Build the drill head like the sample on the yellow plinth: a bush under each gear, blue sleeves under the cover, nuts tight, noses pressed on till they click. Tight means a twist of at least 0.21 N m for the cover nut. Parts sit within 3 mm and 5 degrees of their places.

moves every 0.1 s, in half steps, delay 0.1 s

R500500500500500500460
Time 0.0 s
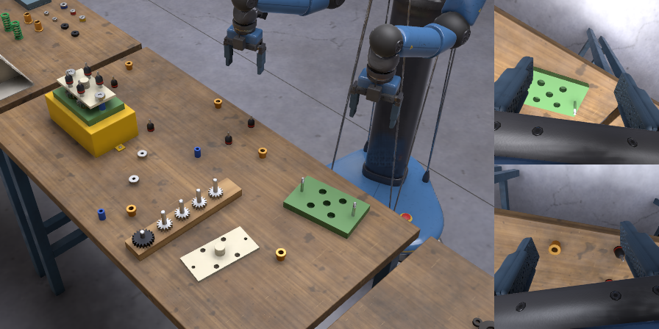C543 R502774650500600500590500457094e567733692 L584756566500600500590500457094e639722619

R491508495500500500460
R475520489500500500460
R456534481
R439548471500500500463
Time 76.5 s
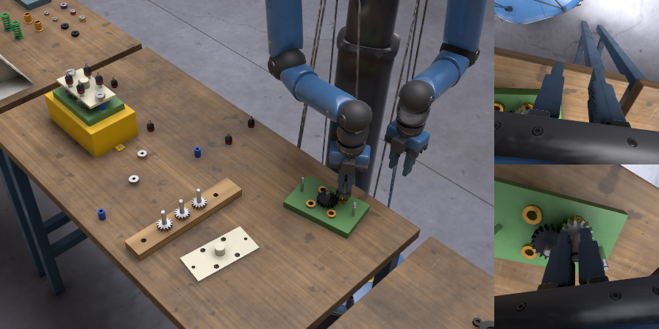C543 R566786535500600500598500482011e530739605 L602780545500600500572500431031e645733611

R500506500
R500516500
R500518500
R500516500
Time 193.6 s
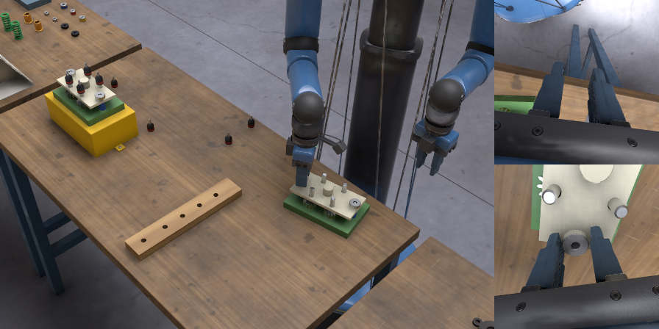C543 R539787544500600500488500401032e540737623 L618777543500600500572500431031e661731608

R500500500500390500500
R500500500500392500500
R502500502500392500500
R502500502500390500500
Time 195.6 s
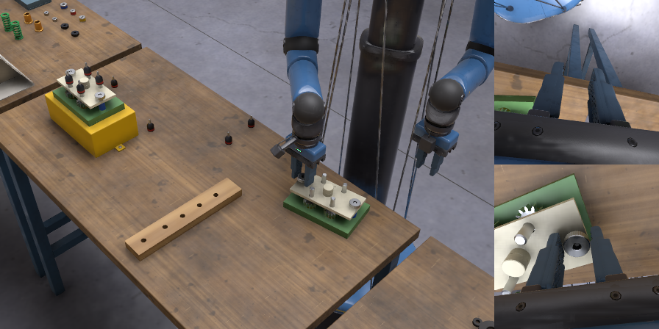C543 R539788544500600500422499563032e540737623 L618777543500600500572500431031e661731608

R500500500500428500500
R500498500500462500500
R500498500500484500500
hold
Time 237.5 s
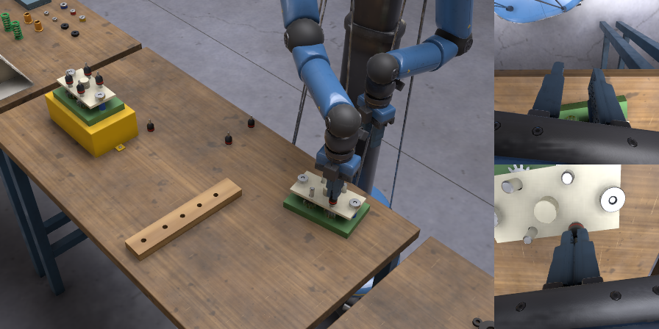C543 R557779522500600501585500447005e540716600 L585777569500600500554500416031e643731623

hold
R500502502500500500510
R500502502500500500508
hold
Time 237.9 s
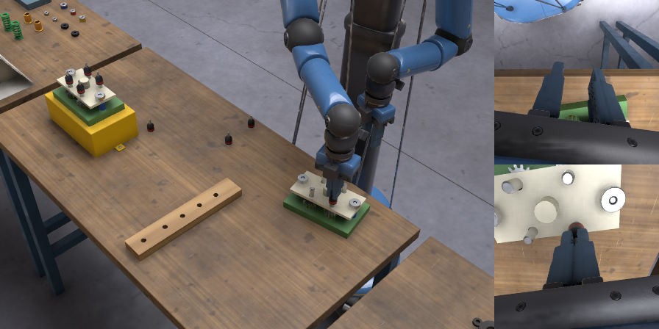C543 R557779522500600500585500447005e540716600 L585777569500600500554500416031e643731623

hold
R500496500
R498476502
R496456504500500500509
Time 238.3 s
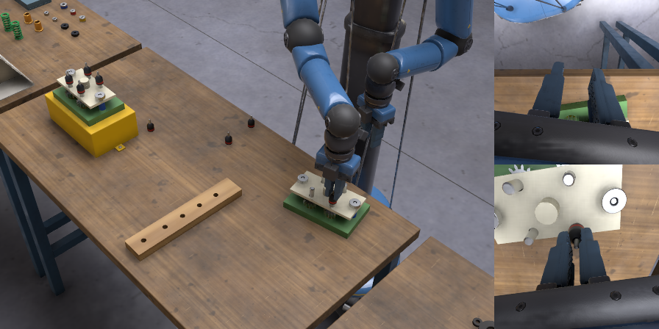C543 R557780522500600500585500447013e540716600 L585777569500600500554500416031e643731623

R486454517
R472462533
R454484555
R438504572
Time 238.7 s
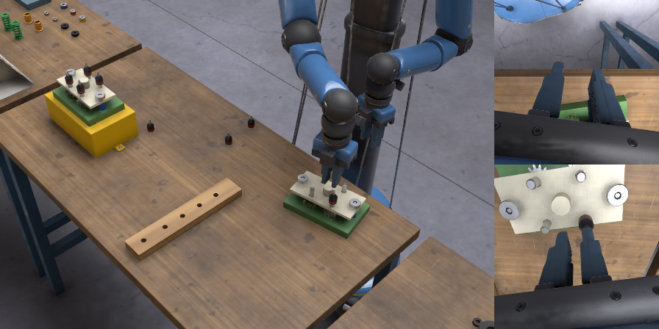C543 R553771526500600500585500447022e538720604 L586777569500600500554500416031e643731623

R429516579
R429520581
R431520581
R431520581
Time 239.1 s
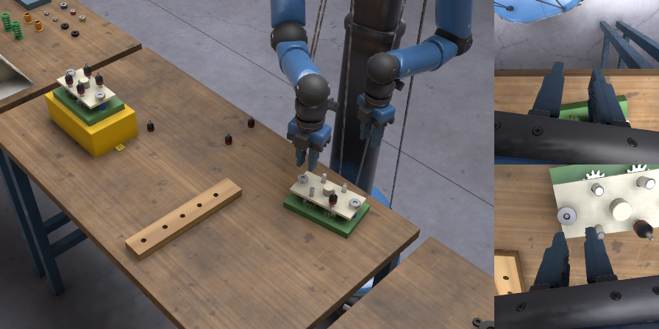C543 R539773542500600500585499447022e531730621 L585777569500600500554500416031e643731623

R431520579
R429520581
R429520581
R431520581
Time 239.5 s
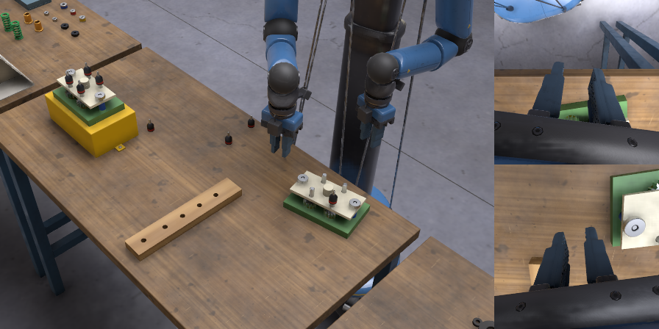C543 R523777560501600500585499447022e526735638 L585777569500600500554500416031e643731623

R431518579
R431518579
R431520579
R431520579
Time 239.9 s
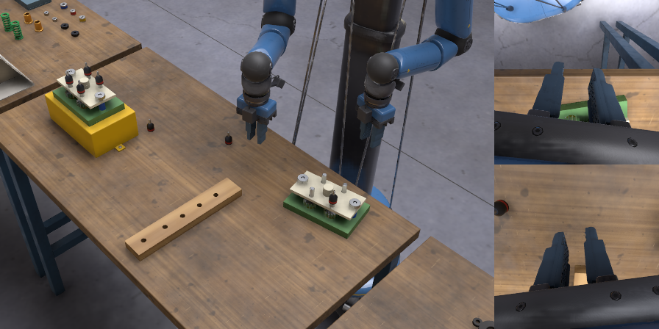C543 R508781578501600500585499447022e526737654 L585777569500600500554500416031e643731623

R433522575
R438524568
R454524549
R475522529
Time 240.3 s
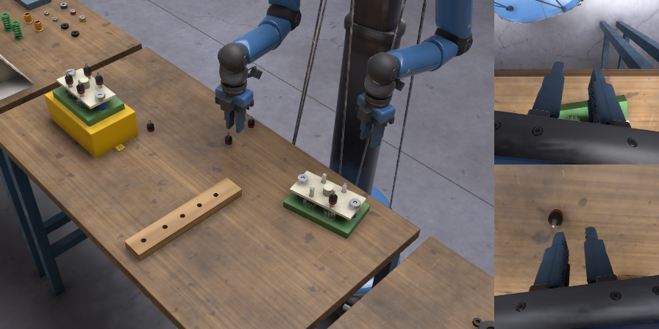C543 R493786595501600500585499447022e531737664 L585777569500600500554500416031e643731623

R489514513
R496506504
hold
R500500498
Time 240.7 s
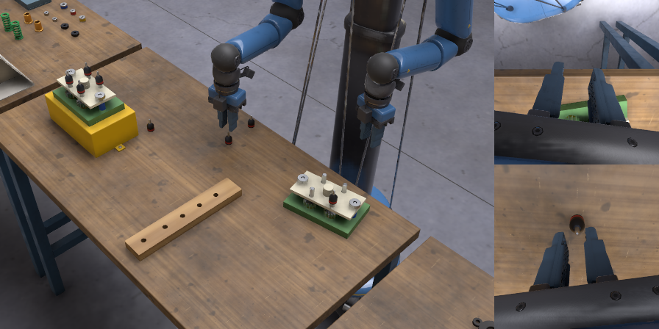C543 R490789599500600500585500447022e533737666 L585777569500600500554500416031e643731623

hold
hold
R500516500
R500532500
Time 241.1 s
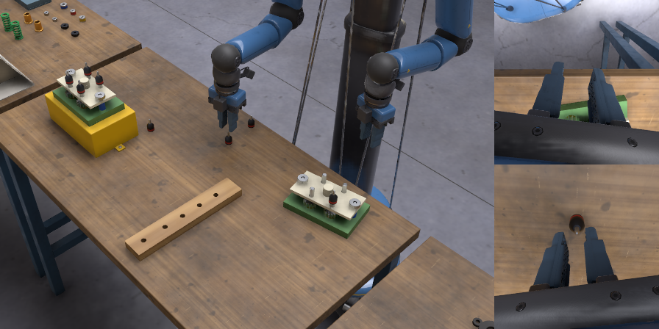C543 R490790598500600500585500447022e533737666 L585777569500600500554500416031e643731623

R502534502
R500528500
R500516500
hold
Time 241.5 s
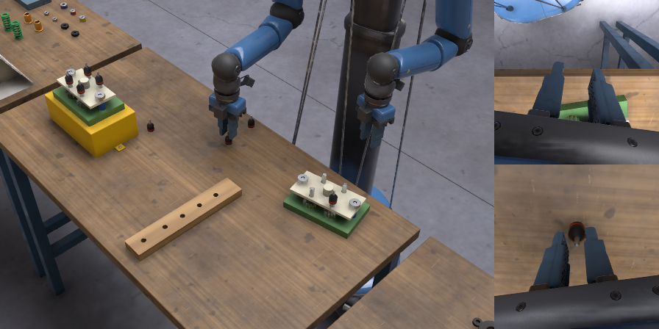C543 R490796599500600500585500447022e533737666 L585777569500600500554500416031e643731623

R500500500
R500500500500500500478
hold
hold
hold
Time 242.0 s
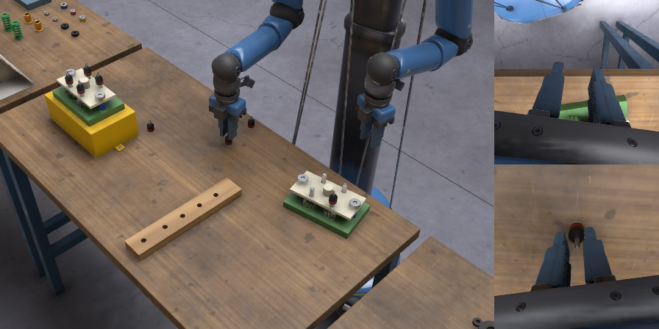C543 R490797599500600500585500447012e533737666 L585777569500600500554500416031e643731623

hold
hold
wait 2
R504480496 L514504504
R511462491 L529510509
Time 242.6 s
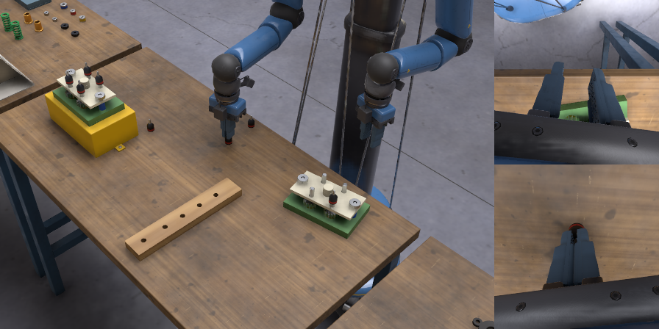C543 R490796599500600500585500447004e533737666 L586777569500600500554500416031e643731623

R529458477 L545518515
R547462461 L551522516
R562468449 L541520513
R571474439 L525514507
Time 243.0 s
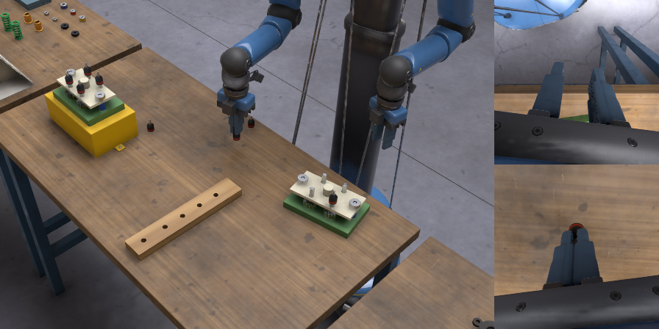C543 R498788592500600500585501447004e531737665 L595781572500600500554500416031e646727632

R576478434 L512506501
R576480434
R576480434
R578478434
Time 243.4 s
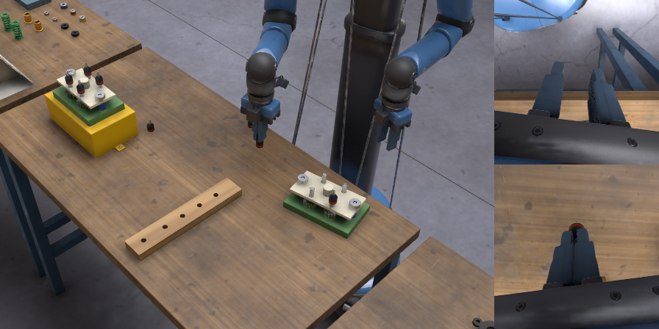C543 R514783578500600501585501447004e527737657 L597782573500600500554500416031e646725636

R578476434
R578476436
R578478436
R576478434
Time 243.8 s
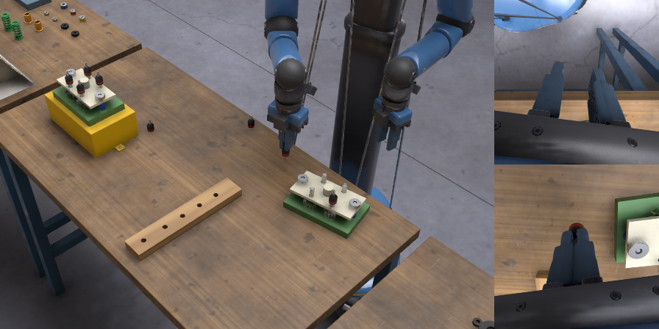C543 R531778564500600500584501447004e527736643 L597782573500600500554500416031e646725636

R576478434
R576478436
R576480436
R576484436
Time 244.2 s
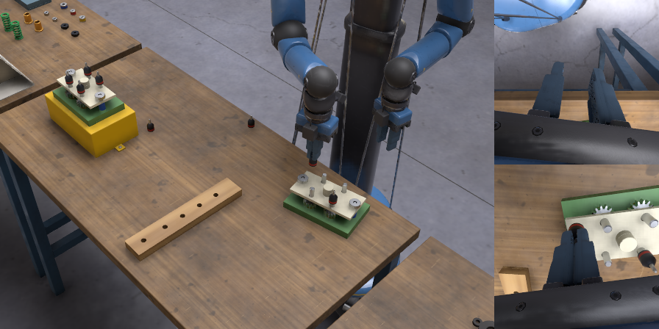C543 R548773549500600501584500446004e532732628 L597782573500600500554500416031e646725636

R571490439
R562496447
R544504463
R527512477
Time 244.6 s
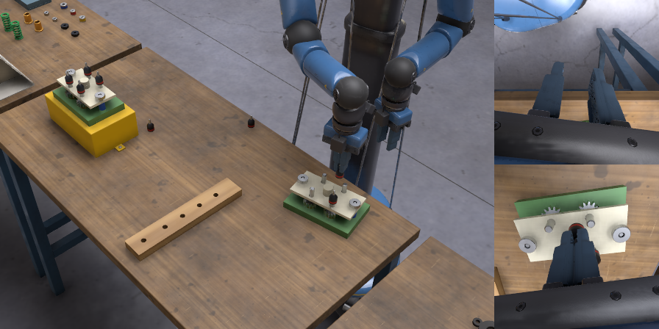C543 R563772537500600501584500447005e540725613 L598782573500600500554500416031e646725636

R511510491
R502502498
hold
hold
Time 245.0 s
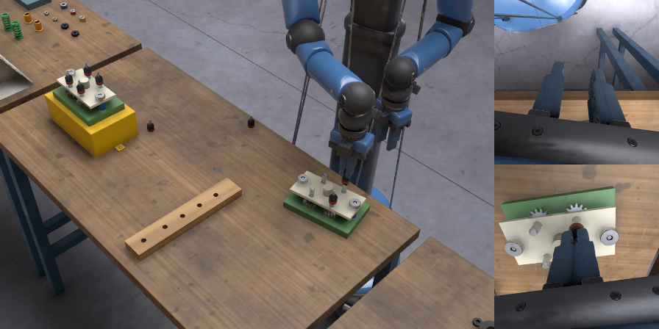C543 R565774535500600500585500447005e542723611 L597782573500600500554500416031e646725636

R500506500 L500500500
R500512500
R500514500
R500512500
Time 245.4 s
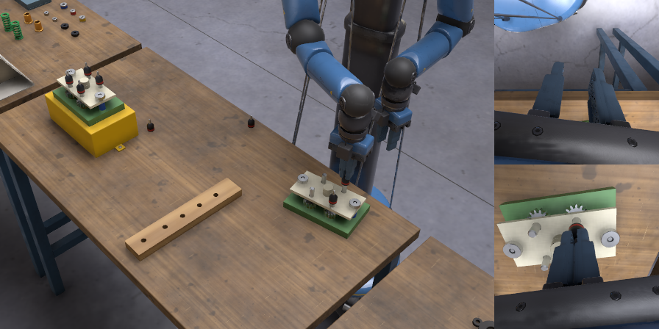C543 R565775535500600500585500447005e542723611 L597782573500600500554500416031e646725636

hold
hold
hold
R500508502
R500518502
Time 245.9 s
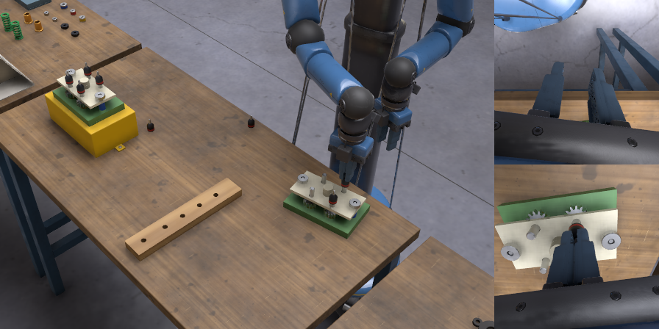C543 R565777535500600500585500447005e542723611 L597782573500600500554500416031e646725636

R500524500
R500524500
R500526502
R498532502
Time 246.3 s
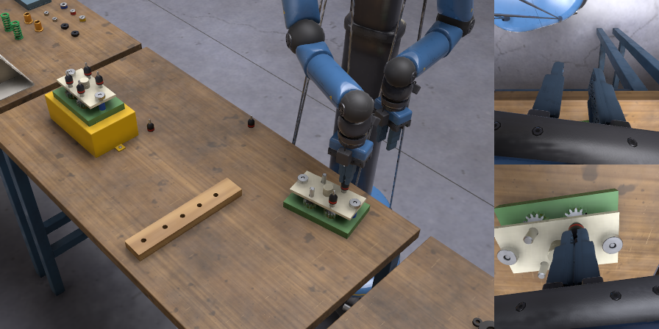C543 R566779535500600500585500447005e542723610 L597782573500600500554500416031e646725636

hold
R498530502
R498518502
R500504502
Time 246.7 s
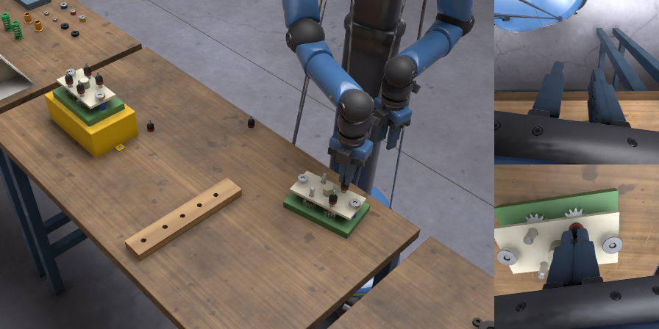C543 R566779535500600499585500447005e542723610 L597782573500600500554500416031e646725636

R500502502
hold
hold
hold
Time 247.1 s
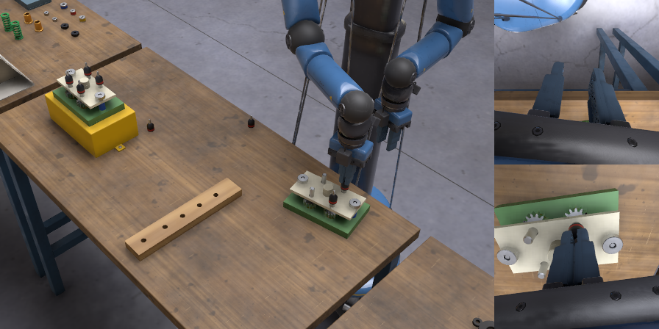C543 R565779534500600500585500447005e542723611 L597782572500600500554500416031e646725636

R500502502500500500510
R500502500500500500508
hold
hold
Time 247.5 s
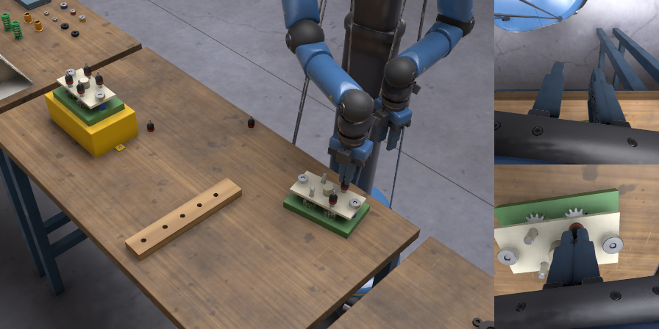C543 R565779535500600499585500447005e542724611 L597782573500600500554500416031e646725636

hold
hold
R498498502
R498478502
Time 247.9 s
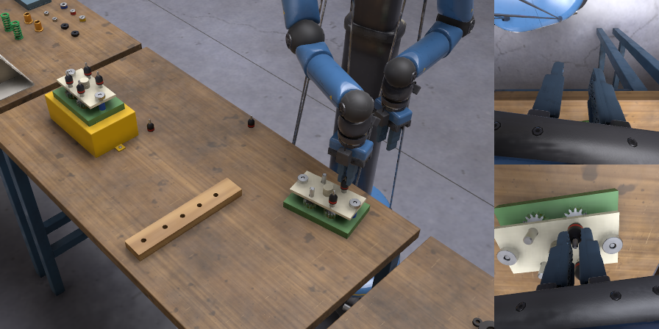C543 R566779535500600499585500447013e542723611 L597782573500600500554500416031e646725636

R495458506500500500509
R488452519
R476462536
R457484558
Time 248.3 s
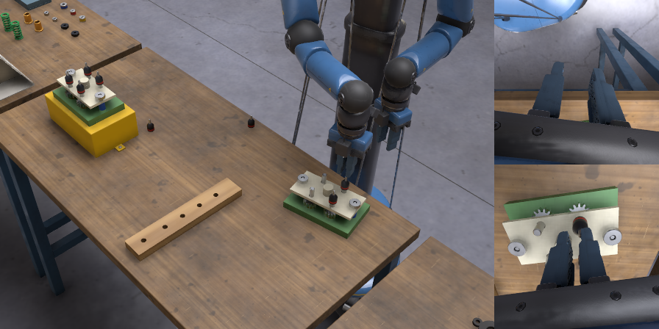C543 R564772537500600499585500447013e541725613 L597782573500600500554500416031e646725636

R445506576
R438516586
R436518589
R438520588
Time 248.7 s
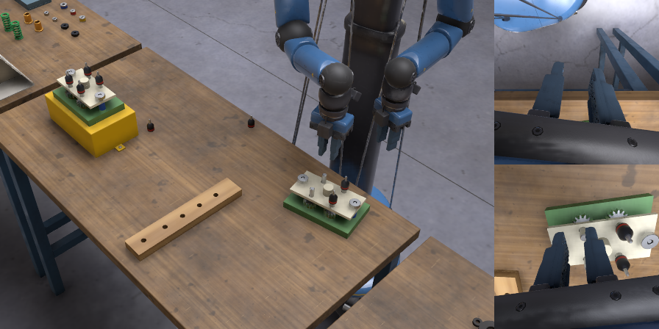C543 R553772552500600499584499447022e534732628 L597782573500600500554500416031e646725636

R440520586
R440520586
R438520588
R438520588
